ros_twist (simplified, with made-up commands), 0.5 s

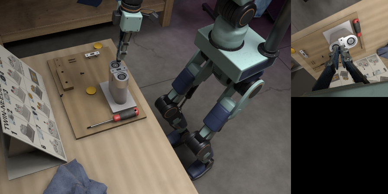R 485 -81 1023, 17 4 -99, 29 95 9, 7. Camera 959 657 1851, -41 -49 -77, -83 55 9

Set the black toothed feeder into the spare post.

twist: {linear: {x: 0.015, y: 0.029, z: -0.024}, angular: {x: -0.13, y: 0.07, z: 0.24}}
gripper: {position: 0.005}
